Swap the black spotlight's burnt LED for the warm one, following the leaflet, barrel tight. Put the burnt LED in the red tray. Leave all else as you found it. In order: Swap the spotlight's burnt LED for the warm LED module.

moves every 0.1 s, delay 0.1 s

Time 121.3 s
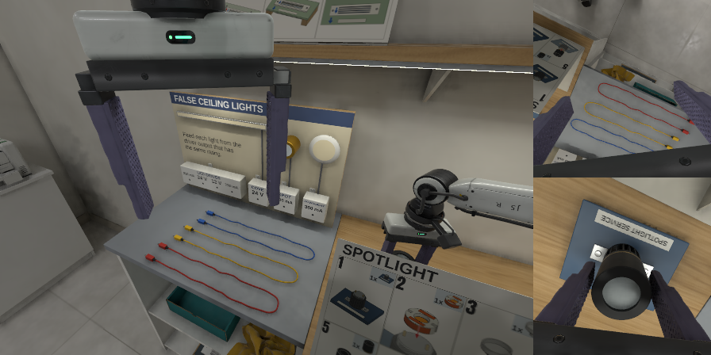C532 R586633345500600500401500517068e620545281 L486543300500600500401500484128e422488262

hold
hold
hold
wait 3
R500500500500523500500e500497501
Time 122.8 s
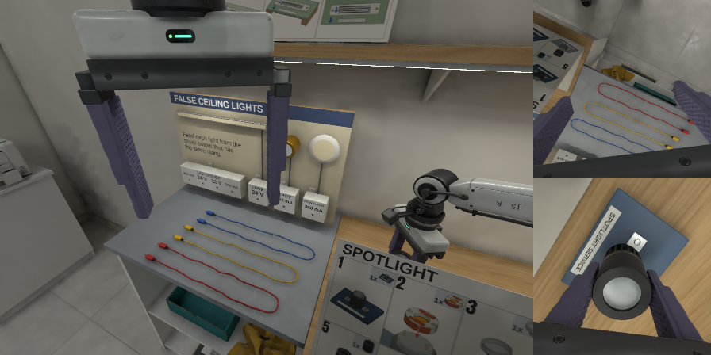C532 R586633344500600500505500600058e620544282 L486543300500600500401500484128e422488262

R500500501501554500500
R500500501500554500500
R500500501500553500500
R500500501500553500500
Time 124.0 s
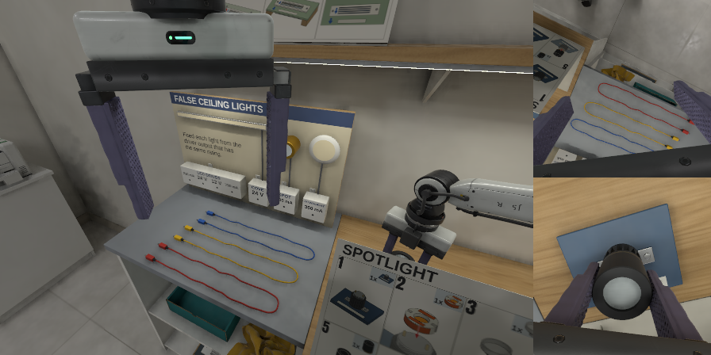C532 R586634345500600500559500420058e620544282 L486543300500600500401500484128e422488262

R501500500500552499500
R501500500500544500500
R501500500499535500500
R501500500499527500500
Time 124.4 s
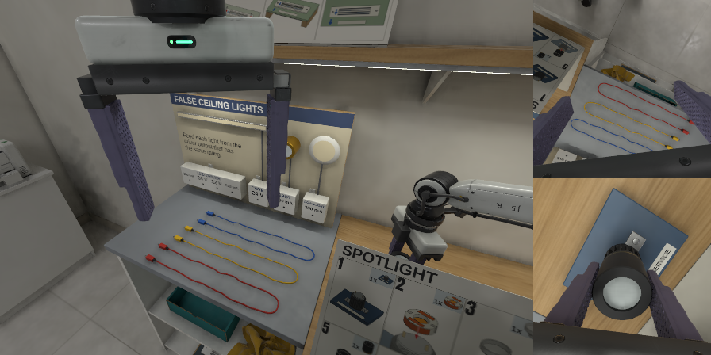C532 R586634345500600500493500400058e620544282 L486543300500600500401500484128e422489262

R501500500499521500500
R500500500500514500500
hold
hold
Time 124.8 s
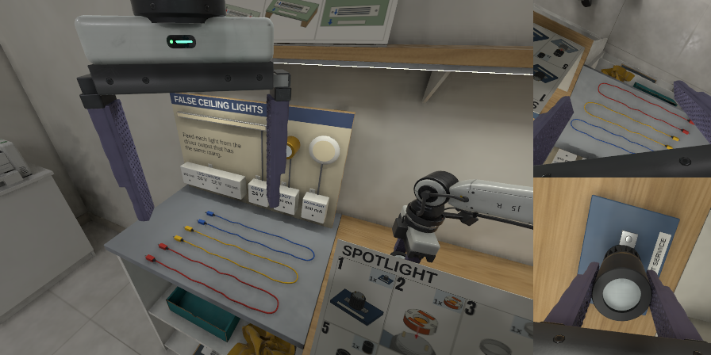C532 R586634344500600500470500404058e620544281 L485543300500600500401500484128e422489262

R500500501500503500532
hold
hold
hold
hold
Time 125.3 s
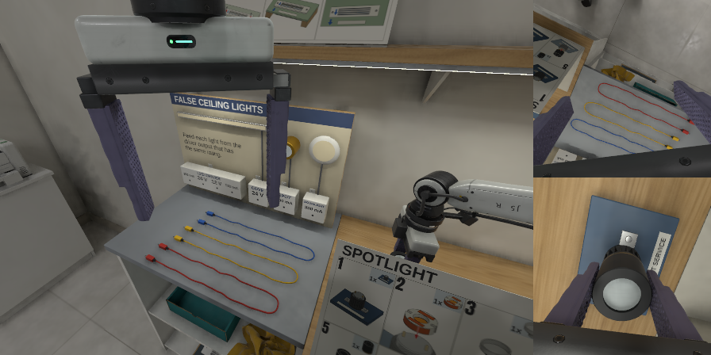C532 R586634345500600500470500405068e620544282 L486543300500600500401500484128e422489262

hold
hold
hold
R500485499
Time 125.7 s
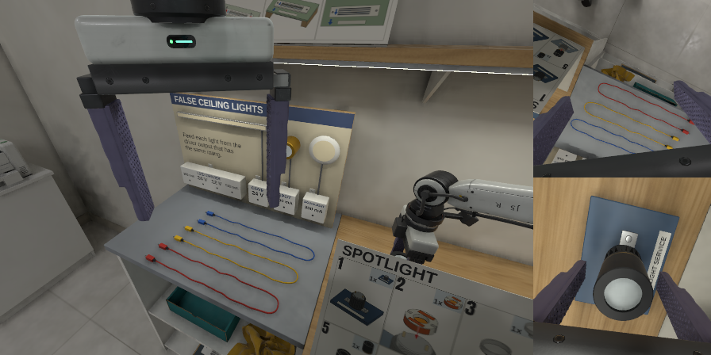C532 R586634345500600500468500405090e620544282 L486543300500600500401500484128e422489262

R500468499
R503457498e505484493
R508455495
R523467486
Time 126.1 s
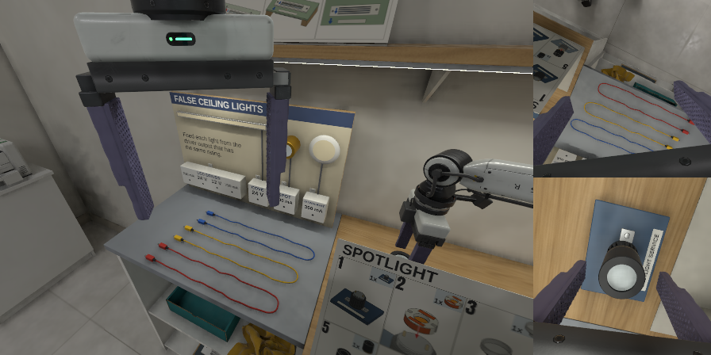C532 R587619344500600501468501405090e622539280 L486543300500600500401500484128e422488262

R538484477
R545493473
R545494474
R539495477
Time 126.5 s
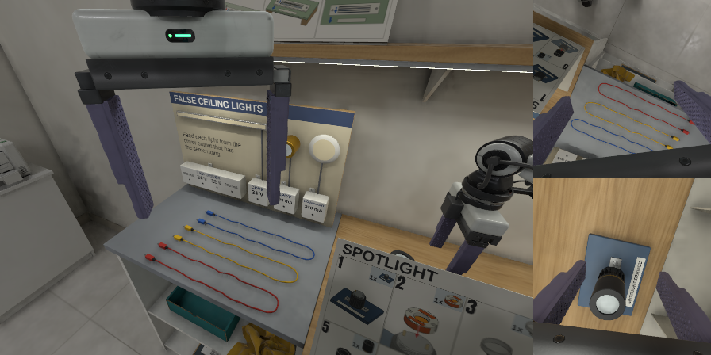C532 R603612334500600501468500405090e630539267 L486543300500600500401500484128e422488262

R530496482
R517498491
R505500497
hold
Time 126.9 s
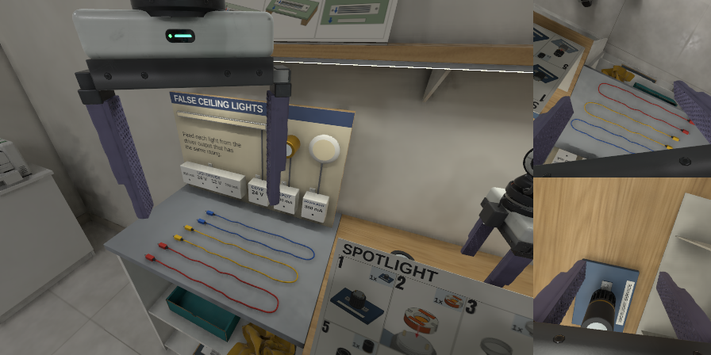C532 R614610328499600501468500405090e635541256 L486543300500600500401500484128e422488262

R500500500
hold
hold
hold
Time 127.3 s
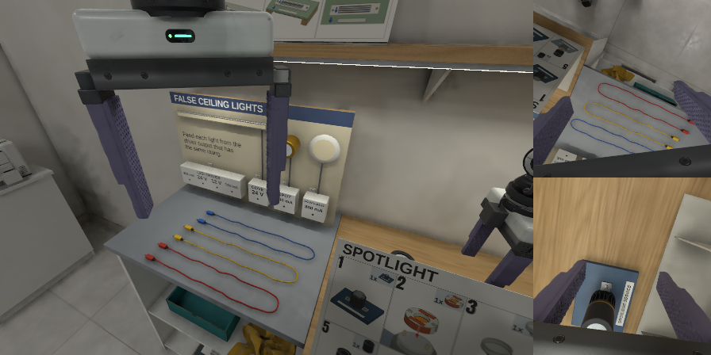C532 R614610328500600500468500405090e635541256 L485543300500600500401500484128e422488262

hold
hold
hold
hold
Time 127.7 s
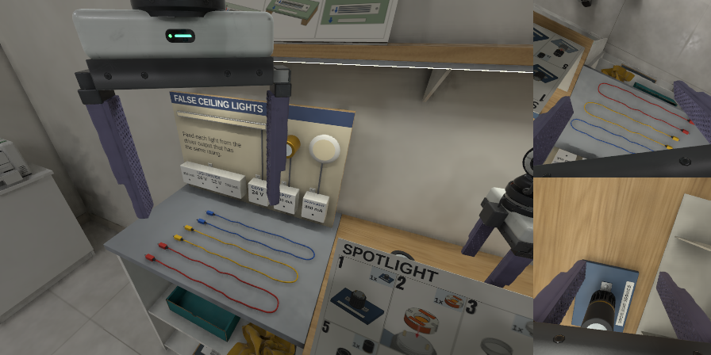C532 R614610328500600500468500405090e635541256 L486543300500600500401500484128e422488262

done
